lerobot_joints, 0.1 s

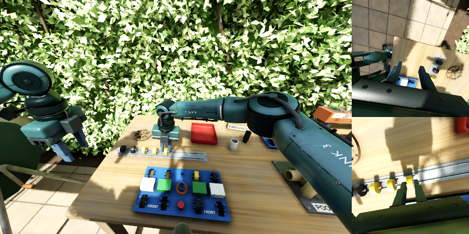R joints 98 -3 -110 65 -73 72 66, 503 68 44, 1 5 -100, -4 -100 -5, 20. L joints 120 73 -100 122 108 -102 -42, 346 310 193, -1 0 -100, 100 -3 -1, 45. Torso joints 291. Base. Camera 119 4 460, 85 4 -53, 5 -100 0
{"right_j1.pos": 98.3, "right_j2.pos": -2.5, "right_j3.pos": -110.3, "right_j4.pos": 65.4, "right_j5.pos": -72.5, "right_j6.pos": 72.1, "right_j7.pos": 66.3, "right_grip.pos": 19, "left_j1.pos": 119.5, "left_j2.pos": 73.4, "left_j3.pos": -99.5, "left_j4.pos": 122.1, "left_j5.pos": 107.7, "left_j6.pos": -102.0, "left_j7.pos": -42.0, "left_grip.pos": 41, "t1.pos": 290.8, "forward.pos": 0.0, "left.pos": 0.0, "turn_left.pos": 0.0}

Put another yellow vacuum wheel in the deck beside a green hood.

{"right_j1.pos": 98.3, "right_j2.pos": -2.6, "right_j3.pos": -110.2, "right_j4.pos": 65.2, "right_j5.pos": -72.4, "right_j6.pos": 72.3, "right_j7.pos": 66.2, "right_grip.pos": 0, "left_j1.pos": 119.5, "left_j2.pos": 73.4, "left_j3.pos": -99.5, "left_j4.pos": 122.1, "left_j5.pos": 107.7, "left_j6.pos": -102.0, "left_j7.pos": -42.0, "left_grip.pos": 41, "t1.pos": 290.7, "forward.pos": 0.0, "left.pos": 0.0, "turn_left.pos": 0.0}
